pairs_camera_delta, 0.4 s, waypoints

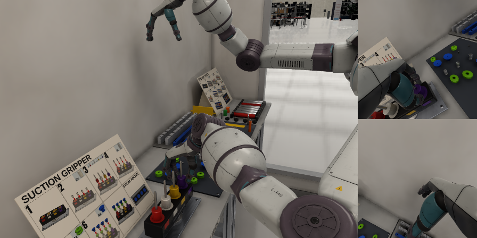R -66 -358 1175, 4 93 36, -91 -12 40, 119, tips 21 -14 152, 30 130 154, 6 130 155. L 11 214 989, 6 93 36, 89 11 -43, 27, tips 22 -34 153, 34 -82 154, 8 -81 154. Base. Camera 670, -4 -93 -36

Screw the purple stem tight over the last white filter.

R: position x=+0 y=+1 z=+1 | L: position x=-2 y=-1 z=+0 rotation rx=-2.4 ry=-39.5 rz=-14.6 grip=-10 thumb thumb_x=+0 thumb_y=-12 thumb_z=-3 index index_x=-1 index_y=+5 index_z=-1 middle middle_x=+1 middle_y=+5 middle_z=-2 | base forward=+0 left=+0 turn_left=+0.0
